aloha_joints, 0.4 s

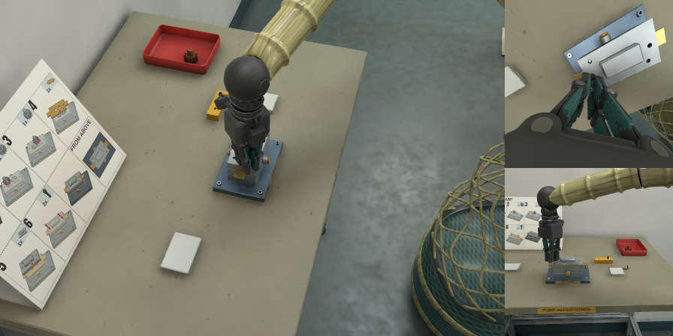R joints 122 -2 48 65 139 72 112, 865 141 103, 0 0 -100, -91 -41 0, 8. Torso joints 504. Camera 931 1039 1132, -6 -65 -76, -100 8 0
[2.121, -0.029, 0.844, 1.132, 2.426, 1.263, 1.951, 0.07, 0.504]

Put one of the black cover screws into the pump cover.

[2.118, -0.029, 0.843, 1.133, 2.425, 1.260, 1.951, 0.21, 0.504]
